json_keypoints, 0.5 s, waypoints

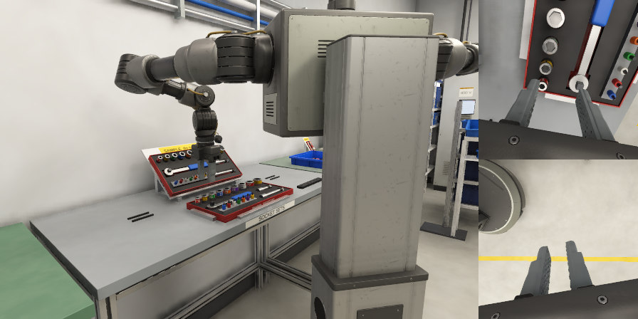R 395 -415 1062, 0 0 -100, 79 -61 0, 21. L 372 329 999, 1 0 -100, -78 -62 -1, 47. Base. Camera -654 363 1255, 97 -15 -18, -15 -99 -2
{"right": {"points": [395.3, -415.7, 1181.6, 378.7, -403.0, 1061.7, 410.9, -427.9, 1061.5]}, "left": {"points": [371.0, 329.7, 1119.4, 346.0, 308.5, 999.2, 398.3, 350.1, 999.6]}, "base": [0.0, 0.0, 0.000]}

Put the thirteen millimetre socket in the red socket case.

{"right": {"points": [395.2, -415.0, 1182.1, 378.8, -403.2, 1062.1, 411.1, -428.0, 1062.1]}, "left": {"points": [350.4, 319.1, 1151.9, 311.1, 287.0, 1031.8, 390.0, 351.3, 1031.9]}, "base": [-0.1, 0.0, 0.000]}
